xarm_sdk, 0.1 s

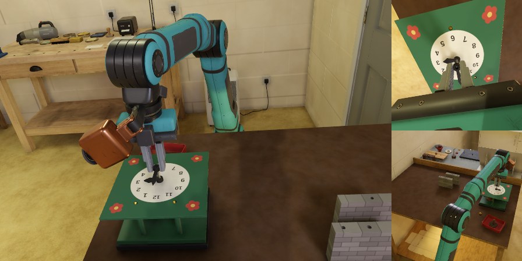R 843 -58 1064, 0 0 -100, -16 99 0, 15. Base. Camera 1335 164 1453, -83 -21 -51, -19 98 -10
arm.set_servo_cartesian([842.5, -57.8, 1064.2, -180.0, 0.1, -170.6])
arm.set_gripper_position(114)
base.move(0.0, 0.0, 0.0)

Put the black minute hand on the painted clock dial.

arm.set_servo_cartesian([842.3, -57.7, 1059.8, -180.0, 0.1, -171.1])
arm.set_gripper_position(0)
base.move(-0.1, 0.1, 0.0)
